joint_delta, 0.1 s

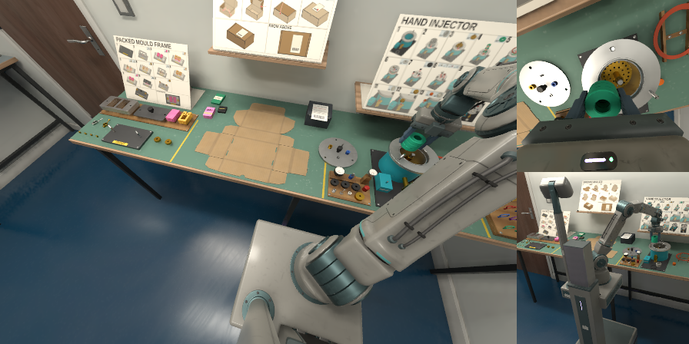R joints 39 32 15 84 -8 65 -9, 554 -269 154, 1 0 -100, -23 -97 -1, 54. Torso joints 464. Base. Camera -10 167 635, 51 14 -85, 26 -97 0

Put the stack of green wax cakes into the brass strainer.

R540524515470485506447492 B500500500
